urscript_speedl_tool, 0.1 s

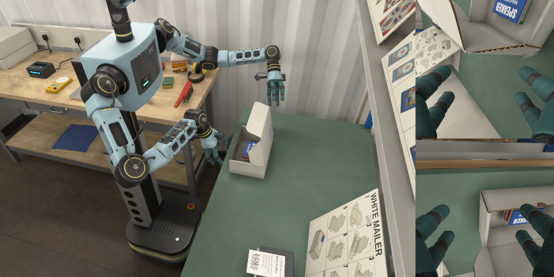R -3 848 843, 36 93 11, 24 -21 95, 81, tips 18 -49 131, 19 49 131, -19 48 131, -19 -48 131. L 263 762 1071, -1 65 -76, -2 76 65, 79, tips 18 48 131, 19 -48 131, -19 -47 131, -19 47 131. Base. Camera 1846, -4 67 74, 100 6 0

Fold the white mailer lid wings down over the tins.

speedl(in_tool([-0.096, -0.155, -0.111, -0.42, 0.12, 0.13]), a=5) # right
rq_move(72) # right
set_thumb([0.000, 0.000, 0.000]) # right
set_index([0.000, 0.000, 0.000]) # right
set_middle([0.000, 0.000, 0.000]) # right
set_ring([0.000, 0.000, 0.000]) # right
speedl(in_tool([0.002, -0.004, 0.003, 0.00, 0.00, 0.00]), a=5) # left
rq_move(74) # left
set_thumb([0.000, 0.000, 0.000]) # left
set_index([0.000, 0.000, 0.000]) # left
set_middle([0.000, 0.000, 0.000]) # left
set_ring([0.000, 0.000, 0.000]) # left
set_base([0.000, 0.000, 0.00])
